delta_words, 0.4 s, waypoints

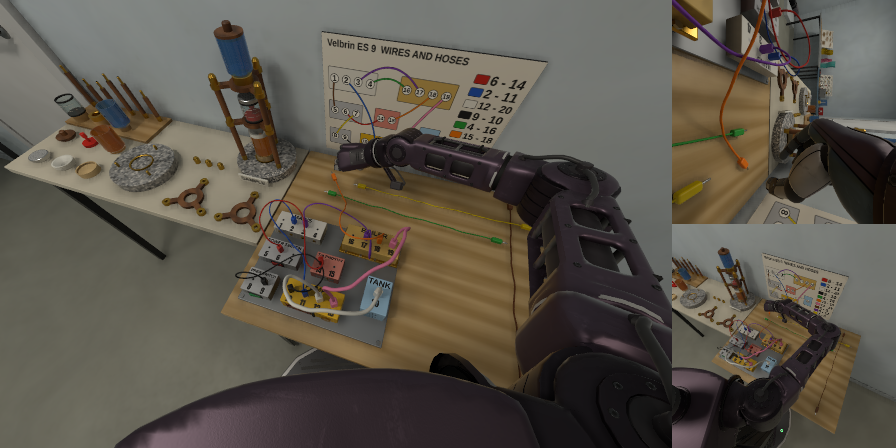R 28 474 491, -10 74 66, -99 0 -15, 16, tips 13 20 104, 13 59 105, 6 37 62, -8 34 55, -18 32 50. Base. Head -5 57. Camera 579, 0 84 54, 100 0 0

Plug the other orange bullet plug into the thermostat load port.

R left 33 down 64 away 44 tipaway 7 ccw 10 tipleft 2 open 1t500500500i500501500m500500499r500500499l500500500 B500500500 E499500
